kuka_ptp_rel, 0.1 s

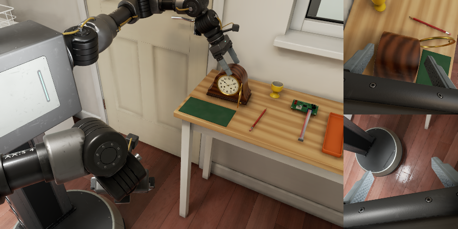R joints 103 3 -98 81 -67 41 -137, 460 54 919, -42 32 -85, 70 70 -8, 110. L joints 78 109 -73 97 -58 2 -86, 365 747 927, 58 14 -80, 23 -97 0, 96. Torso joints 620. Camera 831 -210 1496, -50 60 -62, 77 64 0

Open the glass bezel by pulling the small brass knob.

R: PTP_REL {A1 -0.01, A2 0.22, A3 0.11, A4 0.31, A5 0.02, A6 -0.11, A7 0.09}
L: PTP_REL {A1 0.08, A2 0.73, A3 1.09, A4 1.12, A5 -0.92, A6 0.04, A7 0.49}
L: GRIP(104.8)
